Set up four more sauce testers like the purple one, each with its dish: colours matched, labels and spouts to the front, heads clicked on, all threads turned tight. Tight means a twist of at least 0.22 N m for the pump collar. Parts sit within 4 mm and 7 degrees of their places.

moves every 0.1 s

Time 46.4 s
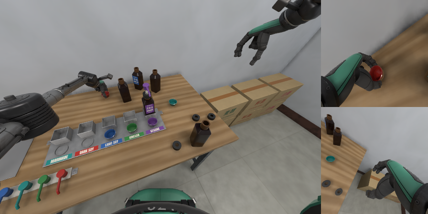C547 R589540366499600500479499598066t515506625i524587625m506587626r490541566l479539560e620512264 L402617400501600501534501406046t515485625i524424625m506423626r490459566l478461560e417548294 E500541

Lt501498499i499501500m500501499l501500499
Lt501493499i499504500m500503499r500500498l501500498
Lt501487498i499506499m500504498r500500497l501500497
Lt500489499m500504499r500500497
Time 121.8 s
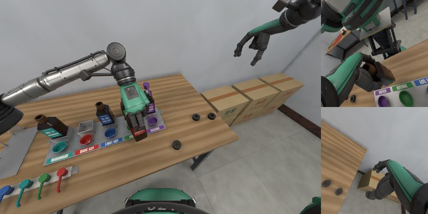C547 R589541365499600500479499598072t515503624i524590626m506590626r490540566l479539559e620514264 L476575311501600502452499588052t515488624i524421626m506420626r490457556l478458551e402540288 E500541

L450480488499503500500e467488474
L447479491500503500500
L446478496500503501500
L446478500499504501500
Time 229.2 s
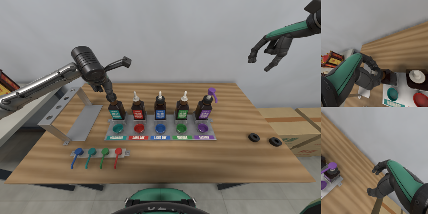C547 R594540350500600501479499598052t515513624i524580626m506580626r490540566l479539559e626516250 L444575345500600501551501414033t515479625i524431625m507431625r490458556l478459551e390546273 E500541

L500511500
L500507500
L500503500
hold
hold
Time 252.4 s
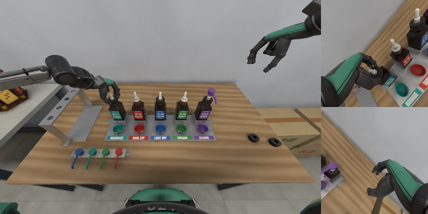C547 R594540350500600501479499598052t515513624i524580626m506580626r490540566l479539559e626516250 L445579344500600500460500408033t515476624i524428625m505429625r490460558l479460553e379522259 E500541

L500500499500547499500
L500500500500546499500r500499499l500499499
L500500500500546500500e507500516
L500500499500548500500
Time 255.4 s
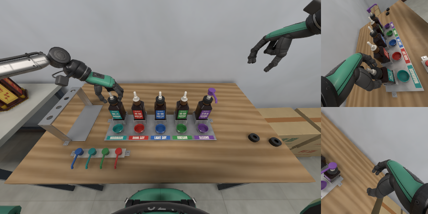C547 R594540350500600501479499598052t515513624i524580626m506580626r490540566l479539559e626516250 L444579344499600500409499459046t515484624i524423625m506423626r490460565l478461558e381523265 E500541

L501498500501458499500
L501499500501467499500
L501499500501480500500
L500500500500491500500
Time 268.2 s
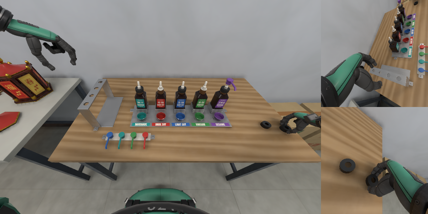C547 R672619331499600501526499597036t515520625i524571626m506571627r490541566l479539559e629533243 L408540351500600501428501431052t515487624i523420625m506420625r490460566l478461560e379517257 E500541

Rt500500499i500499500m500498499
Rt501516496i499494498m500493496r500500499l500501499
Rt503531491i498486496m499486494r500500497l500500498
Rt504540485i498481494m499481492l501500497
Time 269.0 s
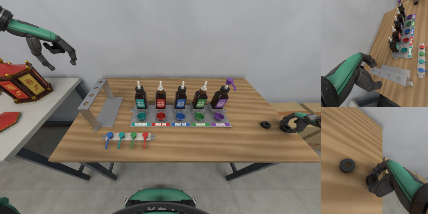C547 R672619331499600501526499597033t515522624i524570625m506570625r490540561l479539555e629533243 L408540351500600501428501431052t515487624i523420625m506420625r490460566l478461560e379517257 E500541

R500488500
R498477502500499500500t504538485r500501497l500501498
R494466505500496500500
R487458511500492500500
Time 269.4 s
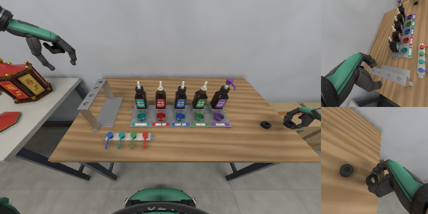C547 R671608332499600501522499597033t515522624i524570625m506570625r490541558l479540552e629531240 L408540351500600501428501431052t515487624i523420625m506420625r490460566l478461560e379517257 E500541

R480456518500487500500r500501498l500501499
R474458524500483500500
R469461526500480500500
R465464527500478500500r499502499l500501499
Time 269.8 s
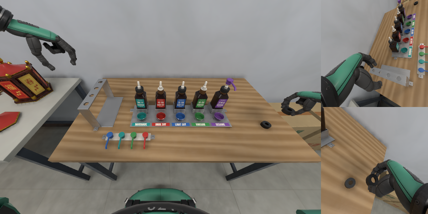C547 R660591342500600501498499600033t515522624i524570625m506570625r490542556l478541551e629529241 L408540351500600501428501431052t515487624i524420625m506420625r490460566l478461560e379517257 E500541

R463466527500477500500
R461468526500476501500
R459470525500476501500e494489528
R457472524500475501500
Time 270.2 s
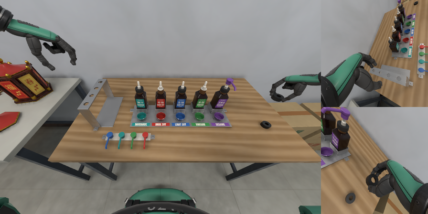C547 R643579352499600501464499593033t515522624i524570625m506570625r489543556l478542551e627526251 L408540350500600501428501431052t515487624i524420625m506420625r490460566l478461560e379517257 E500541

R456472522500475500500
R454475520500474500500
R453475519500474500500
R452476516500474500500
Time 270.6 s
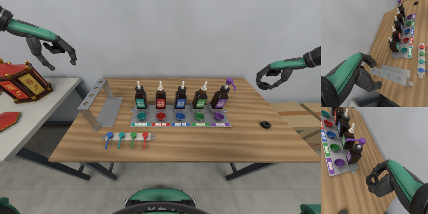C547 R624568360500600501433499574033t515522624i524570625m506570625r489543556l478542551e622523263 L408540350500600501428501431052t515487624i524420625m506420625r490460566l478461560e379517257 E500541

R451477514500475500500e483488529
R449478512500475501500
R448478510500474501500
R448481508499474500500
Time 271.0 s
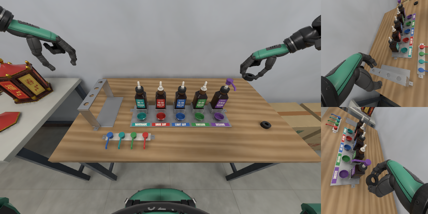C547 R603559365499600501411499545033t515522624i524570625m506570625r489543556l478542551e615519274 L408540351500600501428501431052t515487624i524420625m506420625r490460566l478461560e379517257 E500541

R447483507500474500500
R446484505500475500500
R445486502500475500500e473491525
R445490499500475500500e473492523
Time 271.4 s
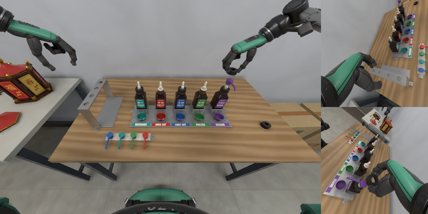C546 R581554367500600501401500510033t515522624i524570625m506570625r489543556l478542551e604517285 L408540351500600501428501431052t515487624i523420625m506420625r490460566l478461560e379517257 E500541

R445495498500475500500e472495521
R448505496500476501500
R453515496500479501500
R465522496500485500500
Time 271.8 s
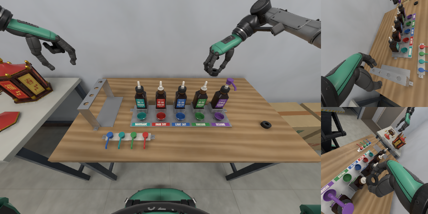C547 R561556365499600501402499478033t515522624i524570625m506570625r489543556l478542551e594516292 L408540350500600501428501431052t515487624i524420625m506420625r490460566l478461560e379517257 E500541

R482523497499492500500t503538485i497479493
R494516498
R499509499
hold
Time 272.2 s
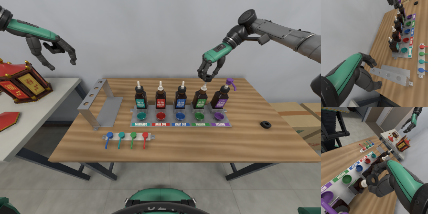C547 R557562365499600500403499474033t514522624i524569625m506570625r489543556l478542551e592519294 L408540350500600501428501431052t515487624i524420625m506420625r490460566l478461560e379517257 E500541

hold
hold
R501500500
R501502499
R501510499
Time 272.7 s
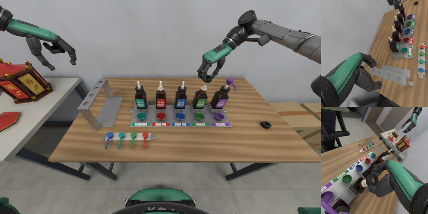C547 R558563365499600500403499474033t514522624i524569625m506570625r489543556l478542551e593520294 L408540350500600501428501431052t515487624i523420625m506420625r490460566l478461560e379517257 E500541

R500517500
R500523500e501505500
R500525500e501508500
R500522499e502508500
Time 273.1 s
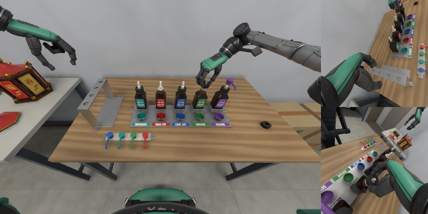C547 R558573365499600500403499474033t514522624i524569625m506570625r489543556l478542551e593522294 L408540350500600501428501431052t515487624i523420625m506420625r490460566l478461560e379517257 E500541

R500518499
R500513499
R500511500
R500507500
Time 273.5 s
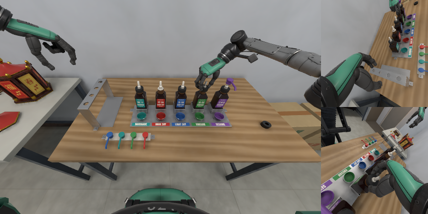C547 R558577365499600500403499474033t514522624i525569625m506570625r489543556l478542551e594525294 L408539350500600501428501431052t515487624i523420625m506420625r490460566l478461560e379517257 E500541

hold
hold
R500506501t506538485
hold
hold
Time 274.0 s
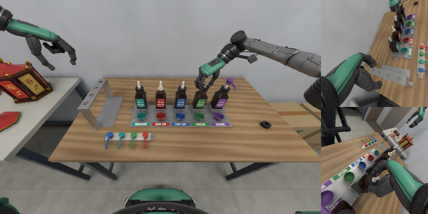C547 R558577365499600500403499474033t515522624i525569625m506570625r489543556l478542551e594525294 L408539351500600501428501431052t515487624i524420625m506420625r490460566l478461560e379517258 E500541

R500506500500510500500
R500506500500523500500
R501506501500538500500e537493472
R501506501500547500500
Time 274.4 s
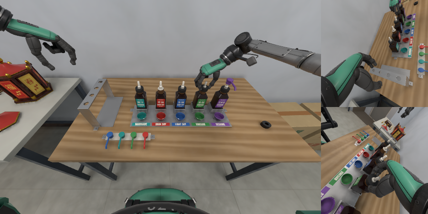C547 R557577365499600501400499503033t515522624i525569625m506569625r489543556l478542551e602524288 L408540350500600501428501431052t515487624i524420625m506420625r490460566l478461560e379517258 E500541

R501506500500552500500
R501505500500552500500e527486470
R501505501500548501500e517479478
R501505500500544501500e507476485
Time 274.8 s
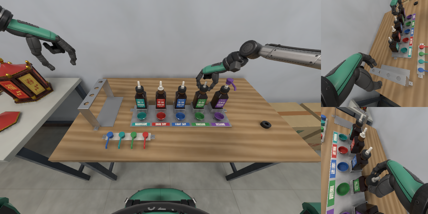C547 R558577365500600501426499567033t515522624i525569625m506569625r489543556l478542551e613517276 L408540351500600501428501431052t515487624i524420625m506420625r490460566l478461560e379517258 E500541

R501505500499541501500m500481492 Le500497498
R501505500499540500500e499485496
R501504500500539500500e499499501
R501504500500542500500e497506506
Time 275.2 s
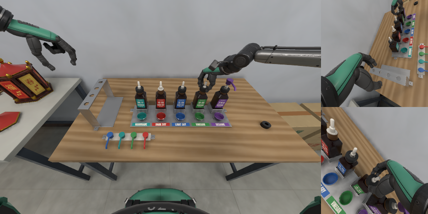C547 R558577365499600501472499596033t515522624i525569625m506570625r489543556l478542551e613511274 L408540351500600501428501431052t515487624i523420625m506420625r490460566l478461560e379516257 E500541

R502504500499548500500
R502504500499553499500
R502503500499555499500
R502503500500555499500e465492530
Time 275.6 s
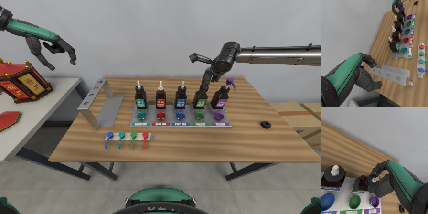C547 R558577365499600501540500591033t515522624i525569625m506570625r489543556l478542551e607510281 L409539350500600501428501431052t515487624i524420625m506420625r490460566l478461560e379516257 E500541

R502503500500555499500
R502502500499555499500
R501502500499555500500e457505528
R501503500499555500500e455505525
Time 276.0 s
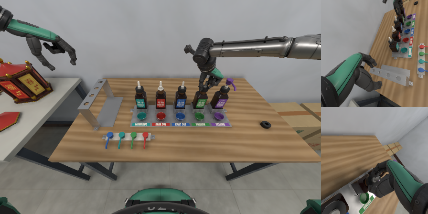C547 R558577365498600501592501538033t515522624i525569625m506569625r489543556l478542551e591510293 L408540351500600501428501431052t515487624i524420625m506420625r490460566l478461560e379516257 E500541

R501502500499555499500
R501502499499555499500
R500502499499554500500e460520516
R500502499499549500500
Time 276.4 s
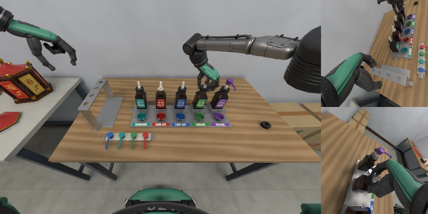C547 R558578365499600501596501473033t515522624i525569625m506569625r489543556l478542551e574515300 L409540351500600501428501431052t515487624i524420625m506420625r490460566l478461560e379516257 E500541

R500502499500539500500
R500502499500526500500
R501502499500514500500
hold
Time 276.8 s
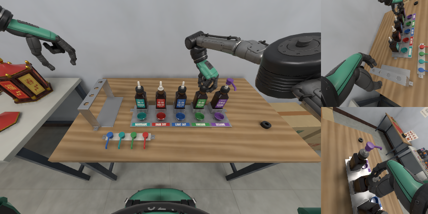C547 R558578365499600501572502430033t515522624i525569625m506569625r489543556l478542551e566521303 L408540351500600501428501431052t515487624i524420625m506420625r490460566l478461560e379516257 E500541

hold
Rt504532490i497483495m500485495
R501502500500499500500t501513498i498494499m500494499e499496500
Rt500499500i500501500m500501500e499496500
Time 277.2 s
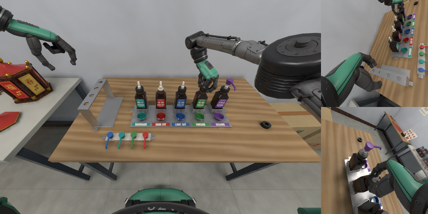C547 R558578365499600501572502430034t515521624i525569625m506570625r489543556l478542551e565520303 L408540351500600501428501431052t515487624i523420625m506420625r490460566l478461560e379516257 E500541

R501502500500497500500
R501502499499487500500t500499500i500502500m500502500
R502501499500474500500t500499500i500502500m500502500
R502500499500459500500t500496500i500505500m500505500r500499501l500500501
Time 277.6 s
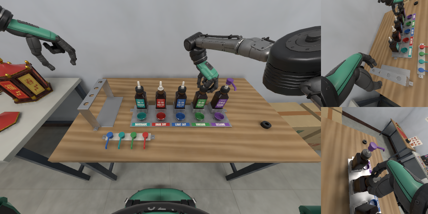C547 R558578364499600501583501444039t515518625i525571625m506572625r489543556l478542551e570517302 L408540350500600501428501431052t515487624i523420625m506420625r490460566l478461560e379516257 E500541

R501499498500448500500i500505500m500505500r500498504l501498504
R501499498500443500500i499504500r500499503l500499503e540475481 Le500500500
R501499498501442500500t500501500r500498506l500499504
R501499499500442500500t500502500r500499504l500500503
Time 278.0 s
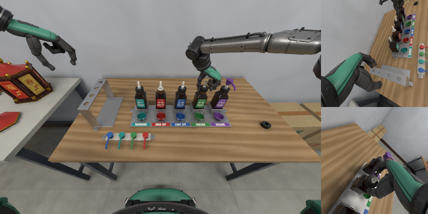C547 R559578364499600501598501518047t515514624i524576625m506577626r490541560l478541554e586508295 L408540351501600501428501431052t515487624i524420625m506420625r490460566l478461560e379516257 E500541

R500500499500442500500r500500504l501500503e544491472
R500500499500442500500t500502500r500500502
R500500499500442500500r500500502l501500502
R500500500500442501500r500500502
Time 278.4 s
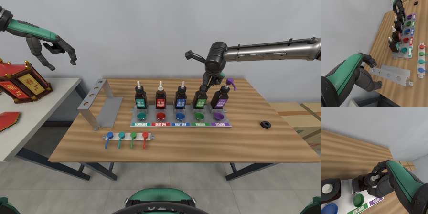C547 R559578364500600500554500584045t515516625i524576625m506577626r490541564l478540558e603507283 L408540350501600501428501431052t515487624i523420625m506420625r490460566l478461560e379516257 E500541

R500500500501442501500r500500502l500499501
R500500500501447501500
R500500501500452501500r500499501
R500500501500456501500l501499501
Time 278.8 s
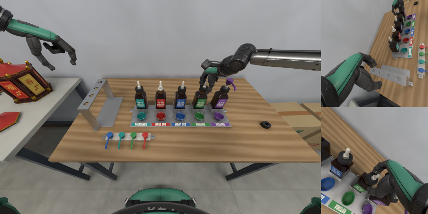C547 R559578364500600500481500598046t515516625i524577625m506577626r490540566l478540559e614513274 L408540351500600501428501431052t515487624i523420625m506420625r490460566l478461560e379516257 E500541

R499500502501457501500
R499500501501458500500e501523504
R500500501500456500500e496530511
R500501501499452500500e488531519
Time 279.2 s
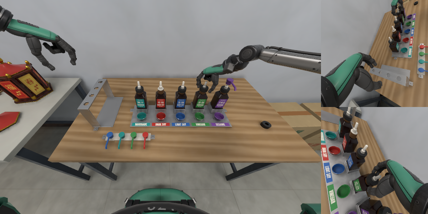C547 R558578365500600501434499575045t515517625i524577625m506577626r490540567l479539560e615522275 L408540350500600501428501431052t515487624i524420625m506420625r490460566l478461560e379516257 E500541

R499501501500448501500
R498501500500445501500
R498499500501447500500
R498500500501455500500
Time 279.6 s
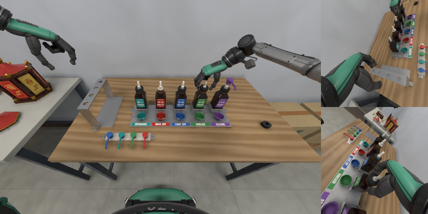C547 R558578365499600501400499503045t515517625i524577625m506577626r490540567l479539560e603529287 L408539350500600501428501431052t515487624i523420625m506420625r490460566l478461560e379516257 E500541

R499500500500468500500
R500500499500483499500
Re494495503
hold
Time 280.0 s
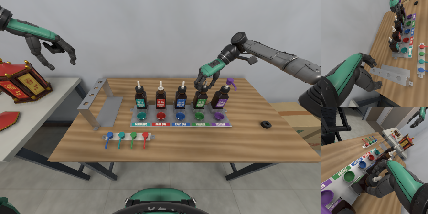C547 R558578364499600501404499474045t515517625i524577625m506577626r490540567l479539560e595529293 L408540350500600501428501431052t515487624i523420625m506420625r490460566l478461560e379516257 E500541

R500499500
hold
Rt500505500i500496500m500495500
R500500500500501500500t500510500i500490500m500490500
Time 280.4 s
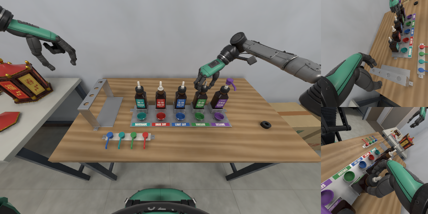C547 R558578365499600501403500474043t515518625i524576625m506576626r490540567l479539560e595529293 L408540351500600501428501431052t515487624i524420625m506420625r490460566l478461560e379516257 E500541

Rt500504499i500499500m500498499r500500499
R501499500500502500500t501514497i499495499m500495498r500501498l500501498
Rt502529491i498489497m500488495r500500497l501500497
R500499500500502500500t504537486i498482495m500482493r500500497l501500497
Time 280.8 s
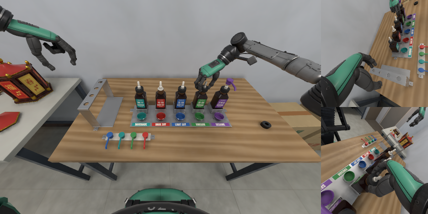C547 R558579365499600501403500476035t515523624i524572625m506573625r490540565l479539558e595529293 L408540351500600501428501431052t515487624i523420625m506420625r490460566l478461560e379516257 E500541

R499499500500506500500m500481493r500500497l501500497
R500499500500517500500t504536486i498480494m500479492r500500497
R501499499500531500500r500500497l500500498
R502500499500545500500r500500497l500500498e540495467
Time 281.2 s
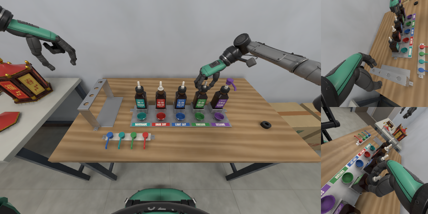C547 R558579365500600501400500499033t515524624i525571625m507572625r490540561l479539555e602529288 L408540351500600501428501431052t515487624i523420625m506420625r490460566l478461560e379516257 E500541

R502500499500553500500
R502499499500553501500i497481495m499480493r500501497l500501498
R502499499500550501500
R501500499500547500500e513485482
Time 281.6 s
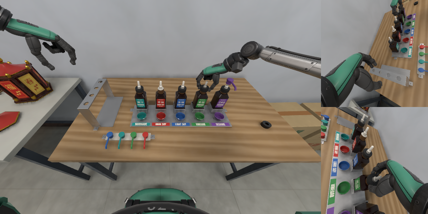C547 R559578365500600500424499565033t515524624i525571625m506572625r490541558l478540552e615525275 L408539350500600501428501431052t515487624i523420625m506420625r490460566l478461560e379516257 E500541

R501500499500545500500r500501499l500501499
R501500499500545500500
R501500499500547500500e497497504
R501499499499549500500t505537485r500501499l500501499
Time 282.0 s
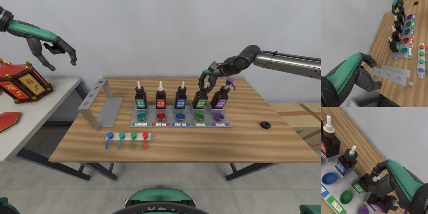C547 R559578364499600501478499597033t515524624i525571625m506572625r490541557l478541551e616521273 L408540351500600501428501431052t515487624i524420625m506420625r490460566l478461560e379516257 E500541

R501499499499553500500
R500499498499556499500 L500498500
R500499498499559499500
R499499498499559499500e461495536
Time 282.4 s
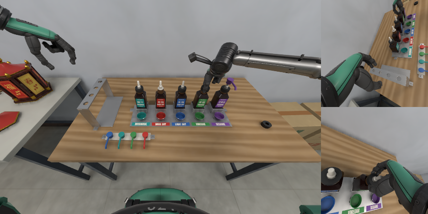C547 R559578364499600501551500586033t516524624i525571625m506572625r490542556l478542551e608520282 L408539350500600501428501431052t515487624i524420625m506420625r490460566l478461560e379516257 E500541

R499499499499559499500e456492535 Le500496500
R499499499499560499500
R499499498499560499500e452502529
R498500498498559500500e449493524
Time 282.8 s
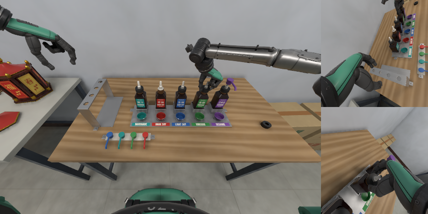C547 R559578363499600501598501520033t516524624i525571625m506572625r490542556l478542551e590519295 L409539350500600501427501431052t515487624i524420625m506420625r490460566l478461560e379515257 E500541

R498500498498559500500e447487519
R498499499499558499500e448495515
R498498500500550499500e457506512
R499498500500539500500
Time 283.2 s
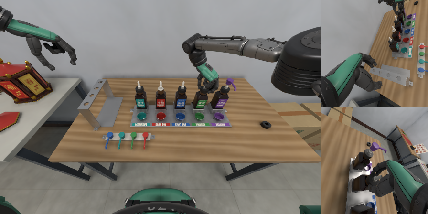C547 R557579363499600500583501444033t516524624i525571625m506572626r490542556l478542551e571518301 L408540351500600501428501431052t515487624i524420625m506420625r490460566l478461560e379516257 E500541

R501498500500523500500e481508504
R501498499500509500500
hold
R500498499
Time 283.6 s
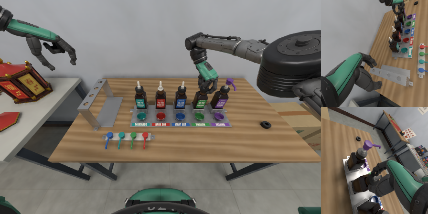C547 R557579363499600501570501428033t516524624i525571625m506572626r490542556l478542551e566520302 L408540351500600501428501431052t515487624i524420625m506420625r490460566l478461560e379516257 E500541

hold
hold
hold
hold
R500498498
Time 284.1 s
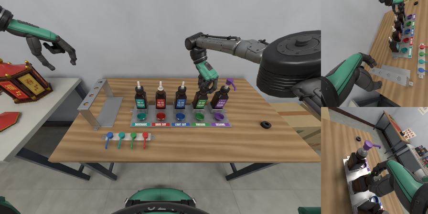C547 R557579363499600501570501428033t516524624i525571625m506572626r490542556l478542551e566520303 L408540351500600501428501431052t515487624i523420625m506420625r490460566l478461560e379516257 E500541

Rt505536486i496480494m499480492r499501500
R501497498
hold
hold
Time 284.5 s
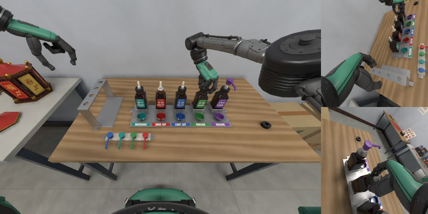C547 R558579363499600501570502429033t517524624i523571625m505571625r490543556l478542551e566520302 L408540351500600501428501431052t515487624i524420625m506420625r490460566l478461560e379516257 E500541

R500498499
Rt502523493i499488497m500488496
Rt500504500i500498500m500498500
R500498499499499500500t500499500i500501500m500501500
Rt500499500i500502500m500501500
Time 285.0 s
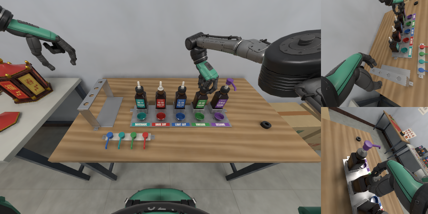C547 R558579363498600500570501429036t517521625i524572625m505572626r490543556l478542551e566520302 L408540351500600501428501431052t515487624i524420625m506420625r490460566l478461560e379516257 E500541

R500498499500494500500t500499499m500502499
R500499499500485500500t500499500i500502500m500503500
R501500499500473500500t499494500i500505500m500505500r500499502l501499502
R502500499501460500500t498495500i500504500m501503500r501497504l500499503e527478491
